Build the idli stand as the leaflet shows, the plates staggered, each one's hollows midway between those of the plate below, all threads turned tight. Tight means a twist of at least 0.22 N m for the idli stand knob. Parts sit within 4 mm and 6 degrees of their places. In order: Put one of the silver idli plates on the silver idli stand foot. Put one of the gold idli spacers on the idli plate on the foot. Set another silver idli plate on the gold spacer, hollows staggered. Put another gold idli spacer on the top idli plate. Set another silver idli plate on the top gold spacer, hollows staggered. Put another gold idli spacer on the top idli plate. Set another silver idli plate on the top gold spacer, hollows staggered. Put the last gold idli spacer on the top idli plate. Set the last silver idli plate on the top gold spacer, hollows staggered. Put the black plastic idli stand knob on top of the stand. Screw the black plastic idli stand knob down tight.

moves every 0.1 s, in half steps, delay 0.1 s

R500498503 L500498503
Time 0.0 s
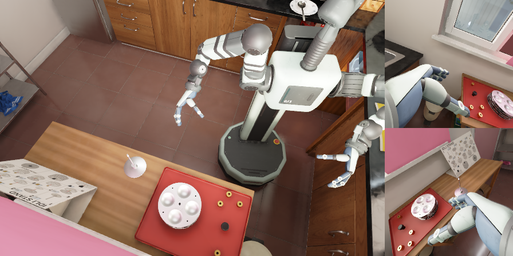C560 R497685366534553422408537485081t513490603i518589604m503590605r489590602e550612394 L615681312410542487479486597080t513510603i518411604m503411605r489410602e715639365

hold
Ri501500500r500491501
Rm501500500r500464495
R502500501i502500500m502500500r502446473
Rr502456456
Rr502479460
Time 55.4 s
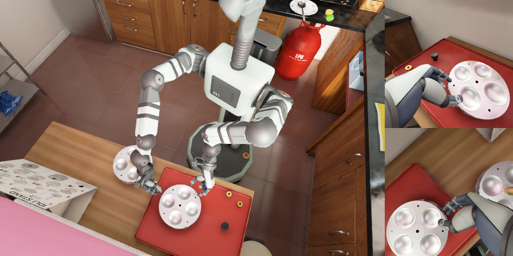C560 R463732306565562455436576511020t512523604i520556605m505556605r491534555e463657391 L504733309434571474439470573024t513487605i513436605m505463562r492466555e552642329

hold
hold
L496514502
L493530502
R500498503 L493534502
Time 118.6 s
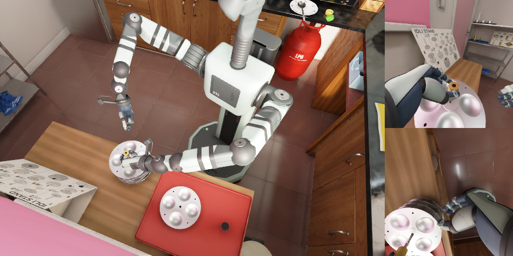C560 R423719375512548413493587548020t512523604i520555605m505555606r492533555e438649464 L431714340458558570585500552009t513475605i514445605m506462553r492463547e543668324

L503506502
L504502501
hold
hold
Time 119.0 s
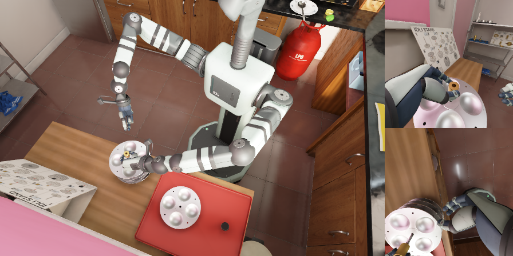C560 R423719375512548413493587548020t512523604i520555605m505555606r492533555e438649464 L431715340458558570585500552009t513475605i514445605m506462553r492463547e543669324

hold
L503514500
L503528500
L503532502
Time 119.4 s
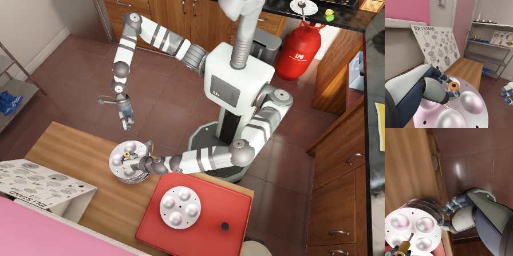C560 R423719375512548413493587548020t512523604i520555605m505555606r492533555e438649464 L431719340458558570585500552009t513475605i514445605m506462553r492463547e542671324

L503526502t502489497i501510497
L504520501t500496499i500503499
L503512500t500501500i500499500
L503506500
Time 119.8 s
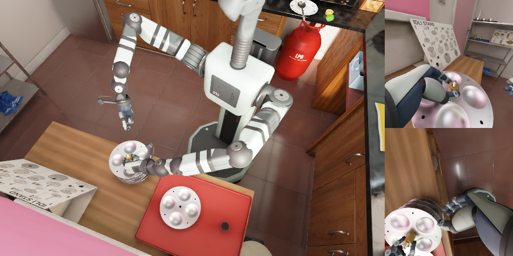C560 R423719375512548413493587548020t512523604i520555605m505555606r492533555e438649464 L431724340458558570585500552010t513476605i513444605m506462553r492463547e541674324

Lt500501500
Lt500501500i500499500
L506496499t500503500i500497500
L513488485t500508500i500493500m500501503r500501502
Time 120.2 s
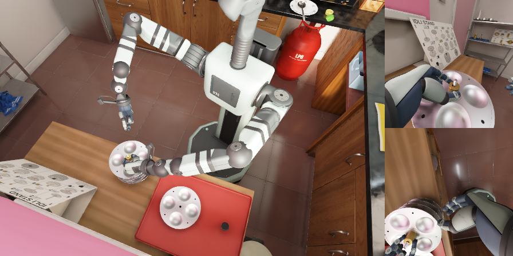C560 R423719375512548413493587548020t512523604i520555605m505555606r492533555e438649464 L431724340458558570585500552013t513478605i513443605m506462553r492463547e541674324

R504496498 L526478472500498500500t500509500i500492500m500501506r500502505
R511482486500492503500 L543478465501488498500t500506500m500502506r500502505
R521468468501484506500 L561484465504476495500i500498500m500501506r500502505
R534472443501476506500 L569492471506470495500r500501504
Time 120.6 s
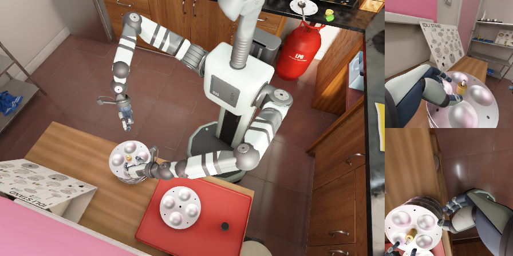C560 R425716372516549414489587548020t512523604i520555605m505555606r492533555e438646461 L439720333452558566580498560023t513486605i513435605m506464559r492466552e550669319

R546486424500472507500 L567496480508466493500m500499503
R550496412501470508500 L563502482506466492500r500500502
R552498409501468508500 L562506483506466492500e549490484
R553498408500468507500 L562512483506464492500e545496486
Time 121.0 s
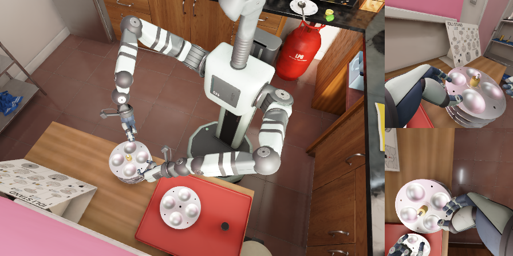C560 R435714353532551420474586545020t512523604i520555605m505555606r492533555e441640442 L452721328440558555562490578024t513486605i513436605m506463562r492466555e563664314

R553498408498468509500 L562514486506464492500e536492492
R552498409498470509500 L561516485505466494500
R552500409500470507500 L561520485506466492500
R552502409501468508500 L559520484506464492500
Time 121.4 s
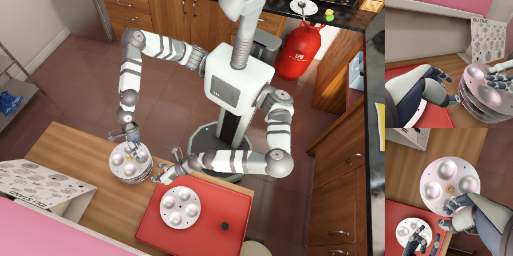C560 R445714335545553428460584538020t512523604i520555605m505555606r492533555e445640426 L463724324431559542541485590024t513486605i513436605m506463562r492466555e569663312

R552504409500468510500 L558520486506464492500
R546516417498468509500 L558520486506466492500
R542528426498468509500 L558520486506466492500
R533544438500468510500 L557522487506464492500
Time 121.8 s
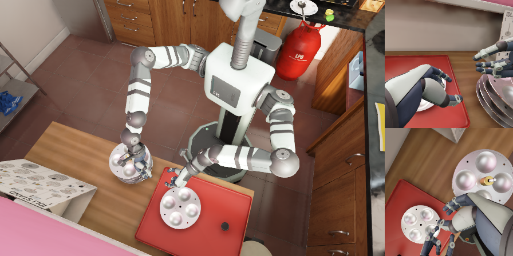C560 R457718314559558444445580525020t512523604i520555605m505555606r492533555e458645401 L478729319425562524512477597024t513486605i513436605m506463562r492466555e573660312

R528558449500468510500 L557522487506464492500
R520570463500468507500 L555520486506464492500
R515574473500470507500 L556520484506464492500e479500505
R508564486498478506500 L557520487506464492500e476502505
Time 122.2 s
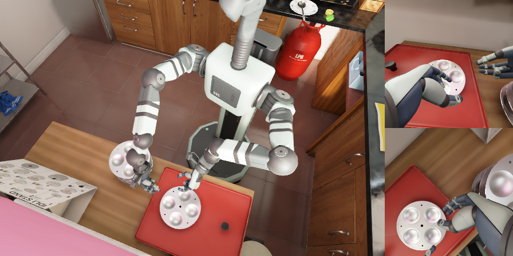C560 R461731306566562458437576513020t512523604i520555605m505555606r492533555e464655391 L488734315424564509488473596024t513486605i513436605m506463562r492466555e571659313

R505546494499486504500 L557520487506464492500e472500507
R502522501 L554520488506464492500e470494510
R502506504499498502500 L548518488506466492500e469482515
L539514491504474495500e474480515
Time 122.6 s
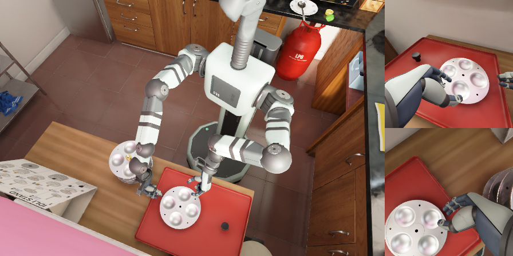C560 R462739304568564464434574507020t512523604i520555605m505555606r492533555e466663386 L501739310428569491460470587024t513486605i513436605m506463562r492466555e564657316

L526508495502482497500e482486511
L514504498
hold
hold
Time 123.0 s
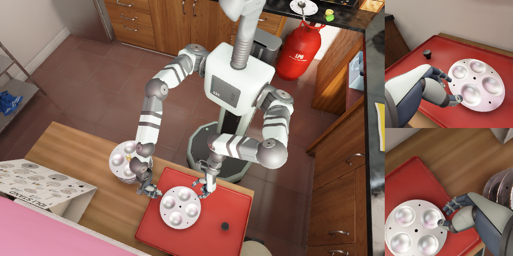C560 R462739304568564464433574506020t512523604i520555605m505555606r492533555e466663386 L505740309430570486453470583024t513486605i513436605m506463562r492466555e562655317

hold
hold
hold
R499498504 L498500506
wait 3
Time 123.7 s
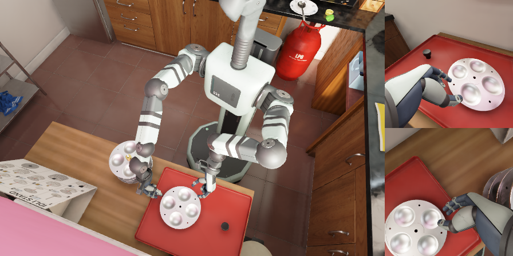C560 R462739304568564464434574506020t512523604i520555605m505555606r492533555e466663386 L505741310430570486453470583024t513486605i513436605m506463562r492466555e562655317

L496514502e484502505
L490530503e466506512
L490534503
L493530502501500498500
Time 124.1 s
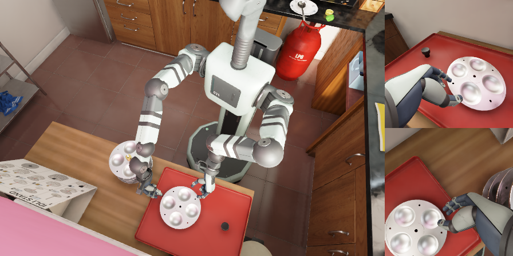C560 R462739304568564464433574506020t512523604i520555605m505555606r492533555e466663386 L504744310430570486453470583024t513486605i513436605m506463562r492466555e558655319

L496522502
L500514503
L502512504i499499500
L500512503
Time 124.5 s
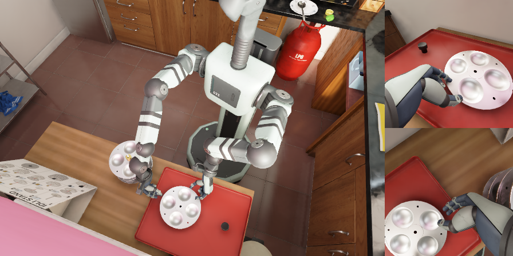C560 R462739304568564464433574506020t512523604i520555605m505555606r492533555e466663386 L503749310431571486452470583024t513486605i513436605m506463562r492466555e555659319

L499508502
hold
R500498503
L500502503500500500500i499498501
Li499497501
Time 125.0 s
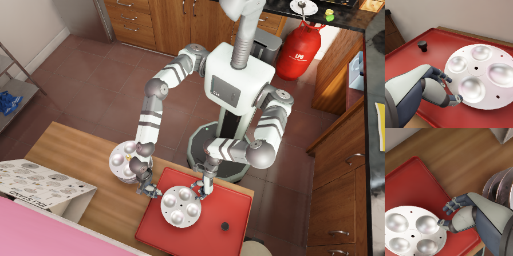C560 R462739304568564464433574506020t512523604i520555605m505555606r492533555e466663386 L503750310431571486452470583023t513486605i513437605m506463562r492466555e555660319

hold
R502500501
R511504498499496502500 Li499496500
R520508493496492505500
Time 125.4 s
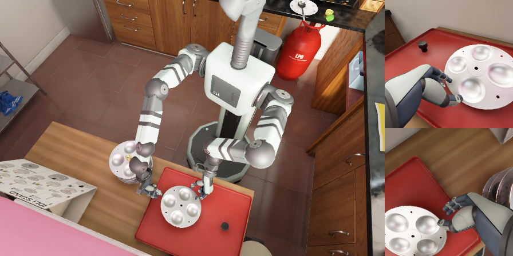C560 R463739304568564465433574505020t512523604i520555605m505555606r492533555e467663386 L503750310431571485452471583023t513486605i513437606m506463562r492466555e555659319

R523512492
R522516494497498500500t500502500i500498500m500497500 Li499496500
R520516493t500505500i500494500m500494500 Li499495500
R518514493t500505500
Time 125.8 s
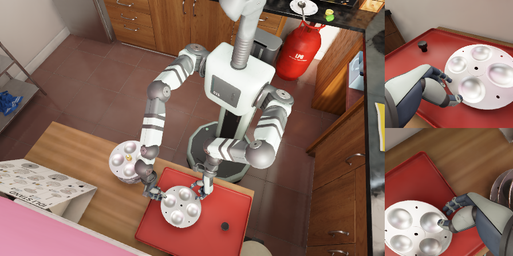C560 R467743302568564465432573502017t512524605i520553606m505553606r492533555e469666384 L503750310431571485452471583024t513486605i513436605m506463562r492466555e555660319

R511508498t500505500i500494500m500494500
Rt500505500i500494500m500494500 Li499495500
Rt500505500i500494500m500494500
Rt500505500i500494499m500494499
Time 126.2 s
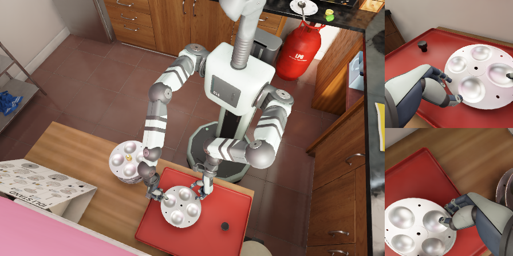C560 R469744301568564465432573502003t513530605i520546606m505546606r492533555e469666383 L503750310431571485452471583024t513486605i513436605m506463562r492466555e555660319

Rt500505500
Rt500503500i499498499m500498499 Li499495501
Rt501512495i498493497m500494496r500500499
Rt503523489i496488495m499489493r500500498 Li499494501
Rt504530482i495484492m498485490
Rr500500497
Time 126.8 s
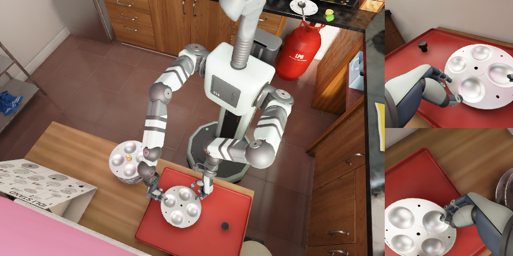C560 R469744301568564465432573502000t513534604i520543605m505543605r492533553e470666383 L503750310431571485452471583024t513486605i513436606m506463562r492466555e555659319

Rt504529484i496484493m498484491 Li499494500
Ri495486493r500500498
Rt503529484r500500498 L502502501i499493500
L512488507t500504500i499489500
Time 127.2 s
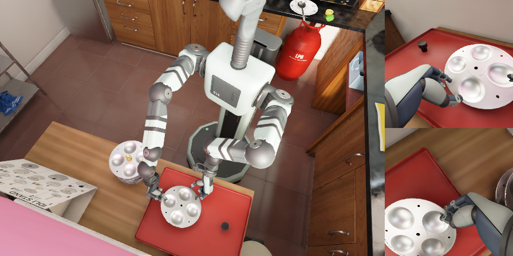C560 R469744301568565465432573502000t514533604i519542605m506543605r492533551e470666383 L503750310431571485452471583024t513486605i513436605m506463562r492466555e555659319

R502498501r500500498 L527470510t500508500i499484499
L540452510498504499500t500511499i500486498
L546446509496512495500t500508500i501496500
R499496504505500494500m498485490r500501499 L537462497493520492500i501502501
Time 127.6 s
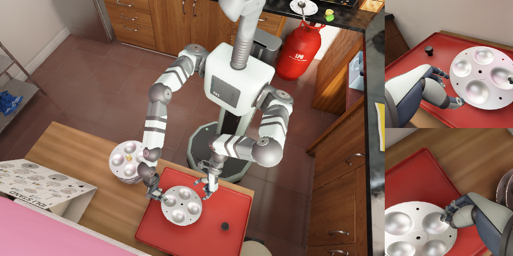C560 R469744301568565465432573502000t512534604i519542605m506543606r492533549e470666383 L510742311432572488455472585041t513495604i512419604m506463562r492466555e562652318

R495496504508502486500 L522484484490526490500
R493498502511502478500 L515494476489530487500i500503500
R491494506516502472500 L512496477489532487500
R497482515516504472500i497487494r500501499 L514494478491532488500e589516484
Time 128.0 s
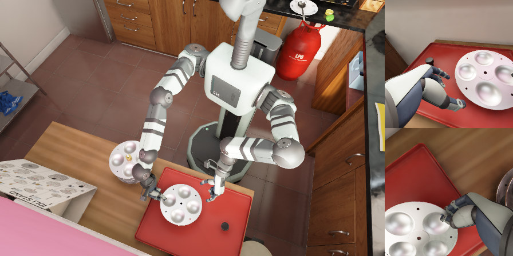C560 R468743301577556470444582510000t512534604i519542605m505543605r492534548e471675382 L514740306436577496473482595041t513497605i513424605m506463562r492466555e577651315

R502468524512506474500 L514494481491532488500e586520488
R507452535507508483500 L513492482491530488500e574516495
R514440545503510492500i495489495r500501499e460428530 L509492484490526490500
R516428552500510497500e456412547 L509494484492524491500
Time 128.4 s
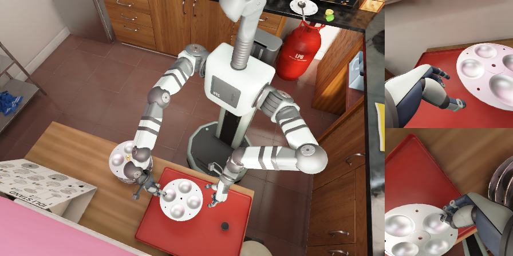C560 R469734307582548467456588518000t512534604i522540605m505543605r492536547e465667386 L517739301443582503492491599041t513497605i513424605m506463562r492466555e593654313

R518420560500510500500 L510496483491528488500
R509416569500512500500 L513494479489532487500
R490424577500514500500 L514494478489532487500
R468440581500516500500 L513496479489532487500
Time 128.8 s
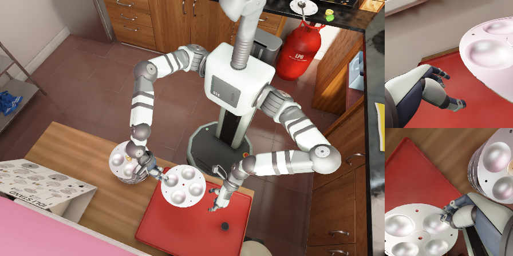C560 R471717321578548460457588522000t512534604i521541605m505543605r492536547e454649402 L521738297452587509513497599041t513497605i513424605m506463562r492466555e605657314

R445460578500514500500 L511494478489532487500
R425478574501514498500 L511494478489532487500
R416492570501514498500 L512494477488532489500
R417498566500512500500t506530483i495489494m499484490 L514494478490532490500
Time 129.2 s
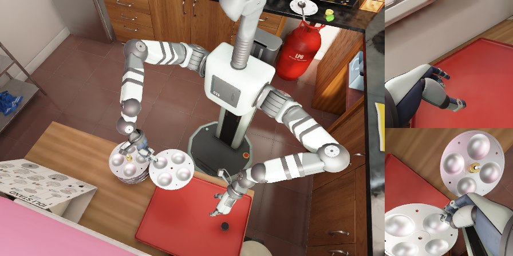C560 R456712337573548451461588527000t512534604i521541605m505543605r492536547e445644420 L523737291462592512537503593041t513497605i513424605m506463562r492466555e612659316

R423498557500510500500 L514494478491530488500
R437498548500510500500 L514494478489530487500
R454500536500508500500i498486493 L513496479489532487500
R471500523 L513496479489532487500
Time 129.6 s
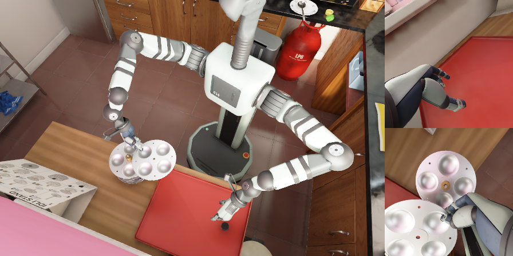C560 R442712347569548446462588530000t512534604i517543605m505543605r492536547e441643429 L526737286474596512558505582041t513497605i513424605m506463562r492466555e614659317

R487498511 L514494478489530487500
L514494478489530487500
Rt504529484i495487494 L515494479488532489500
L515494479488532489500
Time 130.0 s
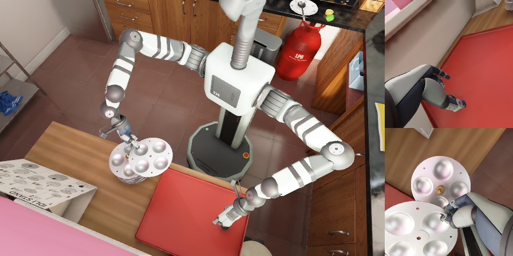C560 R440712348569548446463588530000t513534604i521542605m505543605r492536547e441643430 L529736281486599509576505565041t513497605i513424605m506463562r492466555e614657317

L514494478489530487500
L513494479491530488500
L511496481491528488500e486498495
R500500503 L512496484490524490500e486498495
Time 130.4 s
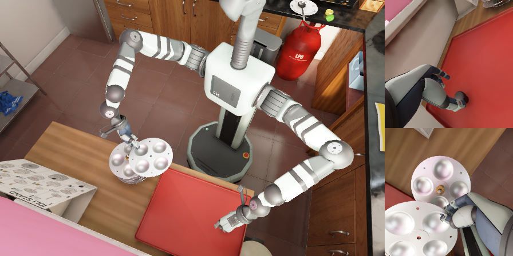C560 R440712348569548446462588530000t513534604i521542605m505543605r492536547e441643430 L532735276495600504587503548041t513497605i513424605m506463562r492466555e612656317

L509496487493518492500
L506496492496512495500
L503498500
hold
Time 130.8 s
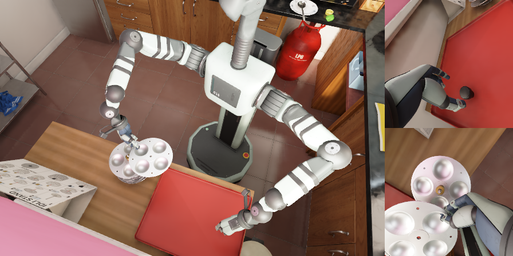C560 R440712348569548446462588530000t513534604i521542605m505543605r492536547e441643430 L534735273500600500593500537041t513497605i513424605m506463562r492466555e610655317

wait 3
R500498503
Lt500502500i501497501m499500507
Lt500507500i504493501m498494524
Lt500511499i505492500m499471539
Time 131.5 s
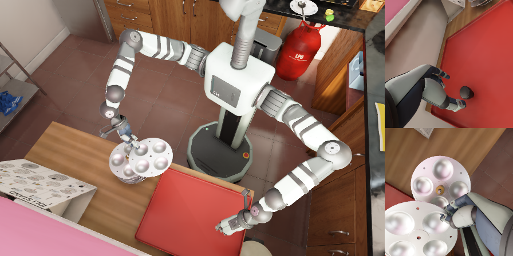C560 R440712348569548446462588530000t513534604i521542605m505543605r492536547e441643430 L534735273500600500593500537045t513499605i514420606m505463571r492466555e610655317

Lt500511498i506491498m500452534
Lm500454519
Lm502474504
Lm501488500
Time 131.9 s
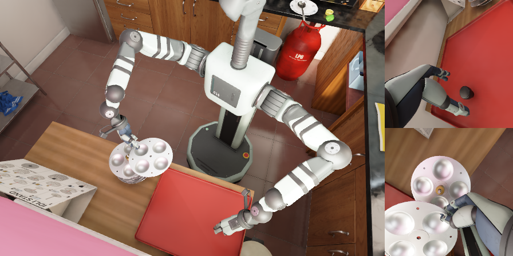C560 R440712348569548446462588530000t513534604i521542605m505543605r492536547e441643430 L534735273500600500593500537080t513510603i519415606m504415606r492466555e610655317

hold
hold
hold
hold
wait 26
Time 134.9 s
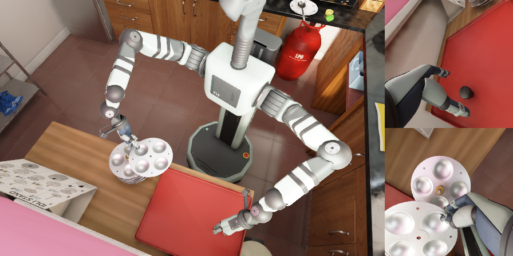C560 R440712348569548446462588530000t513534604i521542605m505543605r492536547e441643430 L534735273500600500593500537080t513510603i519413605m505410605r492466555e610655317

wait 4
R481498506503502500500 L504516501t500493502i500501501m500502500
R457498511504502501500 L506534499500502500500t500489502i500505501m500505500
R432498515507502500500 L506544499t500487501i500508500m500509500
R414498519509504502500 L504542501t500487500i501510500m500510500
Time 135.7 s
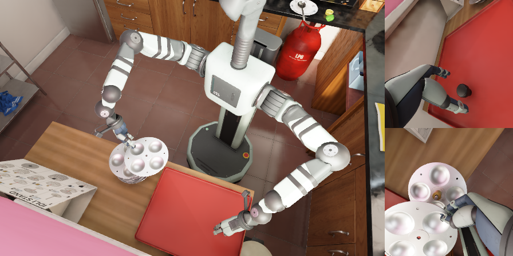C560 R432712350568550447463587533000t513534604i521542605m505543605r492536547e442643427 L535741273500600501593500537071t513501605i519418606m505415605r492466555e609658315

R409500520510504503500 L503536502t500490500i501510500m500511500
R417504518509502502500 L502526504497500500500t500496500i500509500m500511500
R446516512506502502500 L500514503t500497500i500504500m500505500
R476526509 Li500503500m500505500
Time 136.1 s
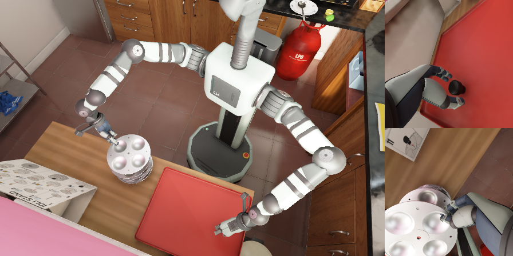C560 R416712353566554448462584539000t513534604i521542605m505543605r492536547e444646419 L535747273500600500593500536052t513492605i520429606m505427605r492466555e608660314

R492518507 Lt500495500i500499500m500501500
Lt500491499i500502499m500503499r500500498
Lt499500500i500499500m500501500r500499500
Lt500503500i500501500r500500501
